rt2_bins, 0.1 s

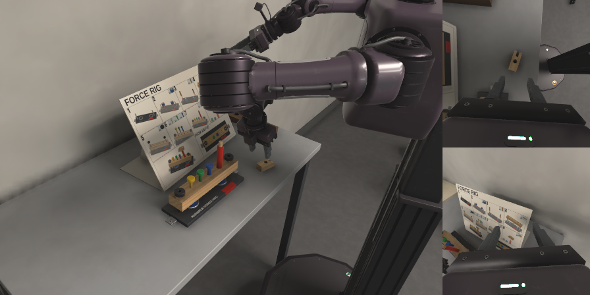R 524 -219 319, 77 28 -57, 34 -94 0, 70. L 341 3 101, -12 -36 -93, -95 30 1, 48. Base. Camera 165 864 684, 28 -78 -55, -93 -37 5

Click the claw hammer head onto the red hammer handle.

0 128 128 128 128 128 128 92 124 113 124 123 130 114 144 128 128 128
